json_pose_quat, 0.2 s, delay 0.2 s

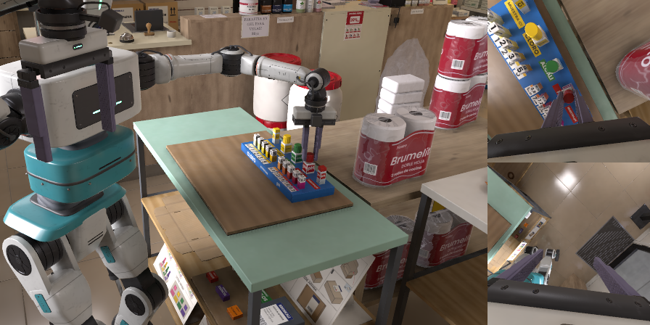R 410 -332 457, 0 0 -100, 0 -100 0, 128. L 506 517 96, 0 0 -100, 83 55 0, 25. Base. Camera 986 -836 788, -42 79 -45, 87 49 3
{"right": {"position": [0.410, -0.332, 0.457], "rotation": [0.000, -1.000, 0.000, 0.000], "gripper": 0.128}, "left": {"position": [0.506, 0.517, 0.096], "rotation": [0.000, 0.474, 0.881, -0.001], "gripper": 0.025}, "base": [0.000, 0.000, 0.000]}

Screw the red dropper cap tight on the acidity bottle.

{"left": {"position": [0.506, 0.517, 0.095], "rotation": [0.001, 0.824, 0.566, -0.001], "gripper": 0.021}}
